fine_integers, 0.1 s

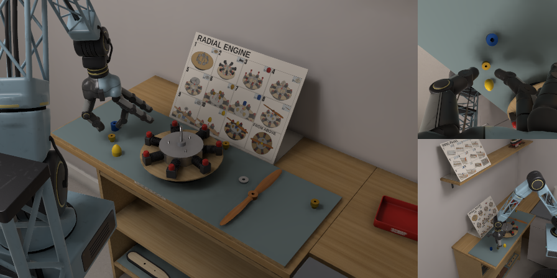R 596 120 977, 3 -7 -100, 46 -88 7, 33, tips 0 -30 176, 30 125 157, 0 26 178, -30 124 158. Base. Camera -526 -553 1844, 77 24 -59, 31 -95 1
59557,11992,97677,29804,7309,252,3263,0,-3028,17573,3034,12511,15658,0,2566,17840,-3034,12380,15786,0,0,0

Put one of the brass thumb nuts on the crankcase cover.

59431,11968,95257,29769,7441,242,2777,0,-2783,17574,3034,12526,15691,0,2117,17839,-3034,12545,15701,-15,1,0
